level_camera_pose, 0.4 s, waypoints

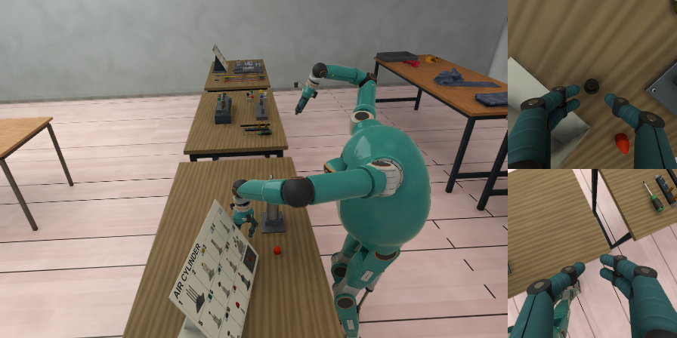R 212 602 1611, -39 91 15, 34 -1 94, 21, tips 0 -19 145, 12 19 146, -12 18 147. L -68 901 986, 0 100 -1, 80 1 60, 35, tips 0 26 145, 12 -26 146, -12 -26 146. Base. Camera 940, -2 51 86, 100 3 0
R553650653461591515534499594021t500500500i500500500m500500500 L483725497500600499580501560035t500500500i500500500m500500500 B500500500

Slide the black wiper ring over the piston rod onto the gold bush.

L482731498499600499580501560036t500501500
